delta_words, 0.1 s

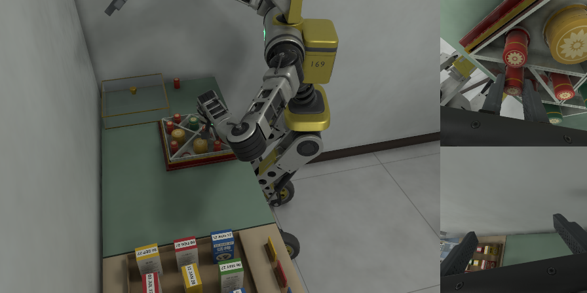R -317 450 1085, -56 50 -66, -47 47 75, 110. L 4 895 1023, 20 93 30, -82 -1 57, 26. Base. Camera 1720, 0 68 73, 100 0 0

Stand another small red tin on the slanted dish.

R up 1 L right 1 up 1 away 2 tipaway 2 tipright 2 close 25 B500500500
